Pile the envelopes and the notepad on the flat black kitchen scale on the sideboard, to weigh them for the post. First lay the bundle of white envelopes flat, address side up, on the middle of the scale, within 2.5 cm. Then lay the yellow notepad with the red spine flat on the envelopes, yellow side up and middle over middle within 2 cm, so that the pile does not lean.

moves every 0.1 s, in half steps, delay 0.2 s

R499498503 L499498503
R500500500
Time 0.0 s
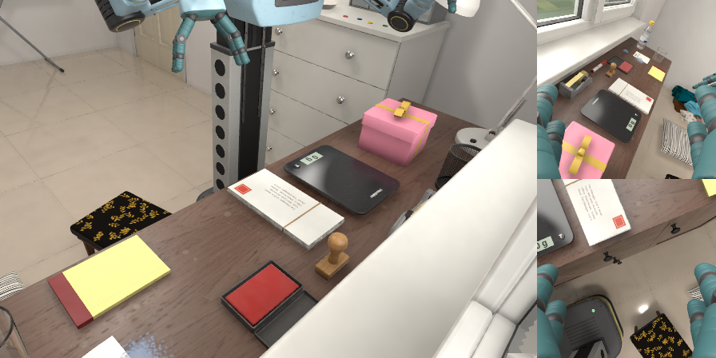C536 R471565429519592465409504460112t519434631i519566631m481566631r481434631e409557487 L587530475457533416412464531112t519566631i519434631m481434631r481566631e612564577

R498502492499502498500e502510499
R493508477498502494500e511524496 L501500504
R489516459497504490500e523542493 L501500504
R487530439498504488500e535558485
R493546425498504486500e550572478
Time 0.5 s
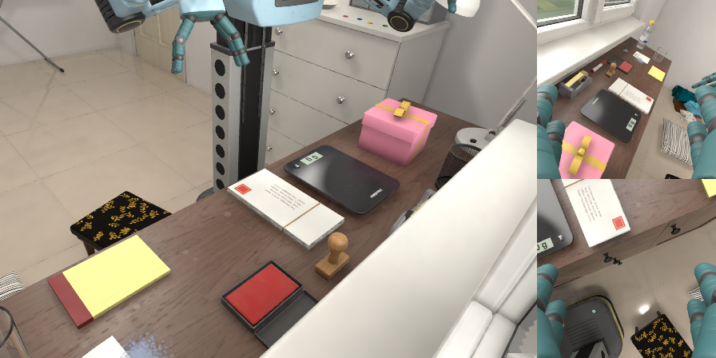C536 R470566427520591465408505460112t519434631i519566631m481566631r481434631e411559486 L587530475457533416412464531112t519566631i519434631m481434631r481566631e612564577

R504564411500502485500e566584471
R523578405500496487500e586590461
R548590404501490491500e604588449
R578596407501482496500e620580440
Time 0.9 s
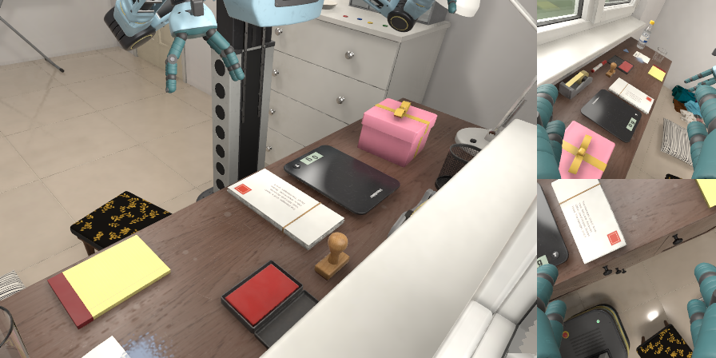C536 R470572417526590465408511462112t519434631i519566631m481566631r481434631e416568484 L587530475457533416412464531112t519566631i519434631m481434631r481566631e612564577

R609592414500474500500e630568435
R633578423497466505500e638550432
R649558433495462510500e638532432
R650536445490460516500e630514435
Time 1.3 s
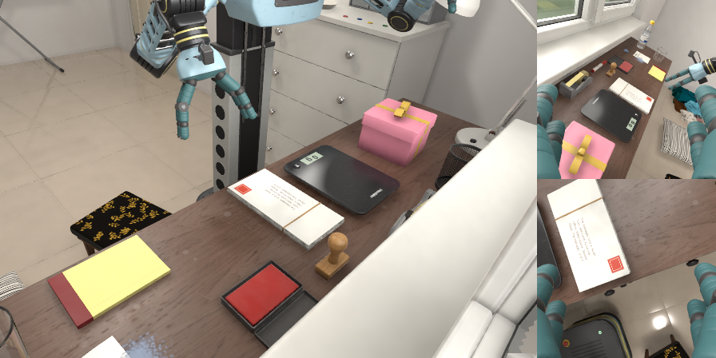C536 R481588400532590470413516454112t519434631i519566631m481566631r481434631e438582473 L587530475457533416412464531112t519566631i519434631m481434631r481566631e612563578

R642518458486462517500e616502443
R622502468486466517500e598494453
R596494479488474514500e575490466
R563492487490482509500e551490476
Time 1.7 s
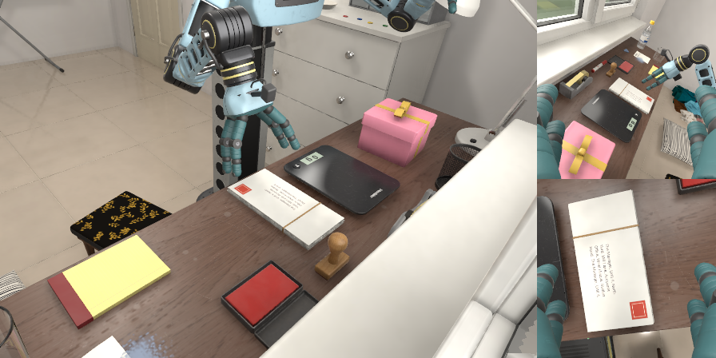C536 R501595392532591473422509438112t519434631i519566631m481566631r481434631e453584465 L587530475457533416412464531112t519566631i519434631m481434631r481566631e612563578

R536494493
hold
hold
hold
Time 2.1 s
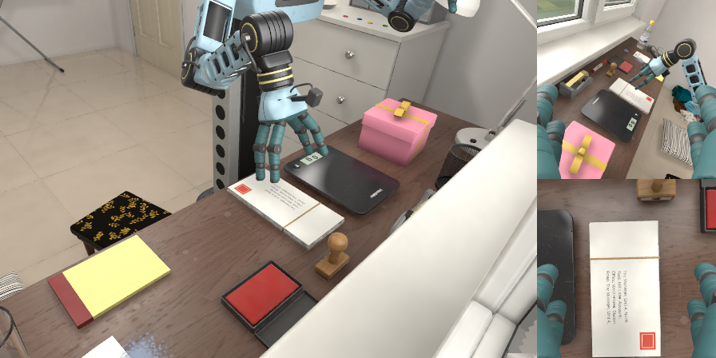C536 R514594389529592472430501429112t519434631i519566631m481566631r481434631e463582460 L587530475457533416412464531112t519566631i519434631m481434631r481566631e612564578

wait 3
R499496504
hold
hold
R499498504
hold
